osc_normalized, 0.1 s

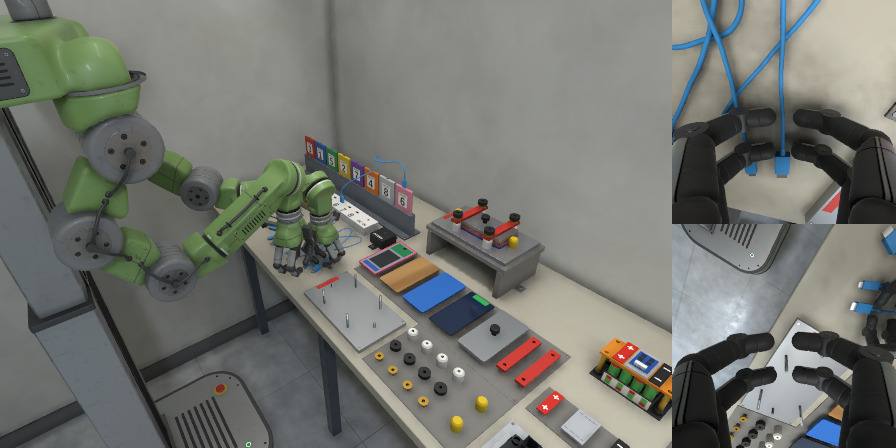R 371 -187 911, 0 -1 -100, 84 54 0, 14, tips 18 -15 131, 18 15 131, -18 15 131, -18 -15 131. L 510 -87 799, 0 0 -100, 37 -93 0, 14, tips 18 15 130, 18 -15 130, -18 -15 130, -18 15 131. Base. Camera 28 -934 1557, 45 71 -54, 83 -56 -5

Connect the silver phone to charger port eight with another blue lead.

[0.000, 0.000, 0.000, 0.000, 0.000, 0.000, 0.78, 0.000, 0.000, 0.000, 0.000, 0.000, 0.000, 0.000, 0.000, 0.000, 0.000, 0.000, 0.000, 0.000, 0.000, 0.000, 0.000, 0.000, 0.000, 0.94, 0.000, 0.000, 0.000, 0.000, 0.000, 0.000, 0.000, 0.000, 0.000, 0.000, 0.000, 0.000, 0.000, 0.000, 0.000]
